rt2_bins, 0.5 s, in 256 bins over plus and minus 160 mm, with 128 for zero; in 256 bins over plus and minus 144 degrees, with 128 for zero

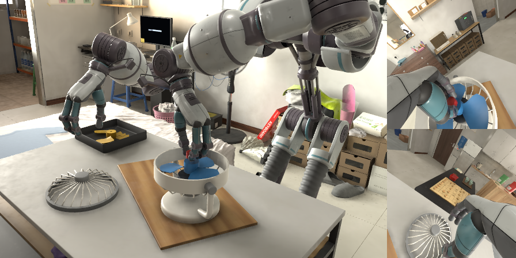R 803 -262 202, 1 0 -100, 99 11 1, 62, tips 21 17 153, 34 99 155, 9 99 154. L 667 55 184, 1 1 -100, -5 -100 -1, 16, tips 21 -38 152, 33 -75 154, 9 -75 154. Camera 1283 684 586, -66 -66 -36, -72 70 3

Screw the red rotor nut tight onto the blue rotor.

0 128 128 128 128 128 128 123 128 128 128 128 128 128 128 128 128 131 125 128 128 128 128 252 128 128 128 128 128 128 128 128 128
